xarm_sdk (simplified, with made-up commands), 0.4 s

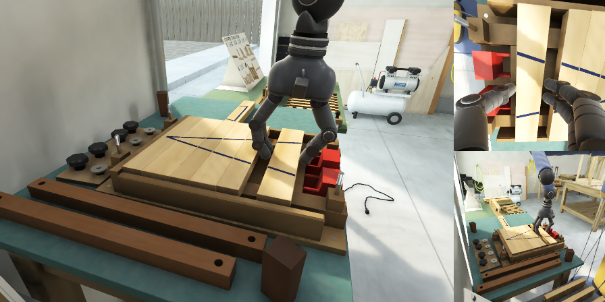R 567 -126 75, 6 2 -100, 97 25 6, 53, tips 0 -38 176, 15 37 178, -15 38 178. Base. Camera 416 316 310, 49 -74 -46, -83 -55 1
arm.set_servo_cartesian([566.5, -126.3, 74.8, 176.6, -0.3, 104.8])
arm.set_gripper_position(294)
arm.move_thumb(0.0, -37.5, 176.3)
arm.move_index(15.2, 37.2, 177.8)
arm.move_middle(-15.2, 38.0, 178.0)
base.move(0.0, 0.0, 0.0)

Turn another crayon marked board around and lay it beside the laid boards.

arm.set_servo_cartesian([593.4, -117.8, 83.6, 170.7, 0.0, 104.9])
arm.set_gripper_position(292)
arm.move_thumb(0.0, -36.9, 176.2)
arm.move_index(15.2, 36.6, 177.8)
arm.move_middle(-15.2, 37.6, 177.9)
